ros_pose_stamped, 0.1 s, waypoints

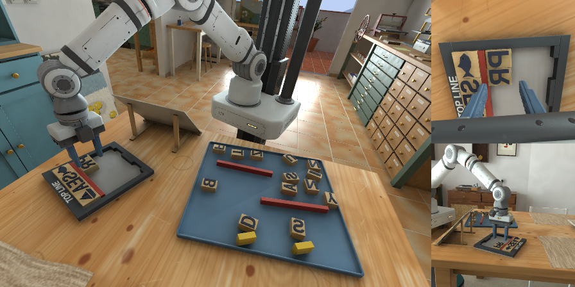R 699 -142 58, 1 0 -100, -100 1 -1, 50. Base. Camera 865 386 460, -68 -43 -59, -58 81 8
pose: {position: {x: 0.6990, y: -0.1416, z: 0.0583}, orientation: {x: -0.703, y: 0.711, z: -0.003, w: 0.002}}
gripper: {position: 0.0498}
base: {forward: 0.0000, left: 0.0000, turn_left: 0.000}

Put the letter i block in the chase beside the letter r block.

pose: {position: {x: 0.6355, y: -0.0391, z: 0.0671}, orientation: {x: -0.800, y: 0.600, z: -0.003, w: 0.003}}
base: {forward: -0.0002, left: 0.0000, turn_left: 0.000}
